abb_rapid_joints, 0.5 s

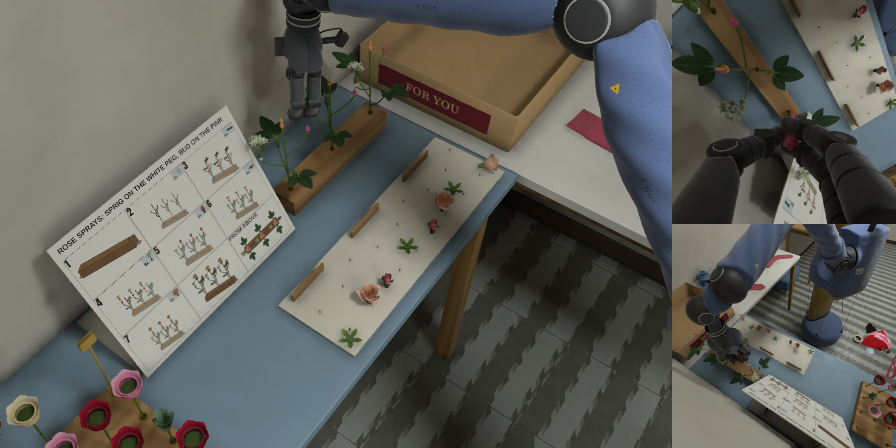R joints -10 137 -50 70 -28 67 10, 436 -1051 239, 10 7 -99, 11 99 8, 0, tips 0 -8 175, 15 5 177, -15 6 177. Torso joints 473. Base. Camera 730 -61 1183, -22 -58 -78, -94 35 0
MoveAbsJ [-10.0,137.0,-49.5,69.8,-28.0,66.8,10.1], vmax, fine, tool0;
g_MoveTo 0.0;
Set_thumb [0.0,-8.2,175.4];
Set_index [15.2,5.3,177.4];
Set_middle [-15.2,6.5,177.1];
Set_torso [472.7];
Set_base [0.0,0.0,0.0];

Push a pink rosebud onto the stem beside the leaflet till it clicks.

MoveAbsJ [-15.1,139.4,-48.3,69.5,-33.9,66.8,17.2], vmax, fine, tool0;
Set_thumb [0.0,-7.1,174.6];
Set_index [15.2,3.5,176.8];
Set_middle [-15.2,5.6,176.2];
Set_base [-0.1,0.0,-0.1];
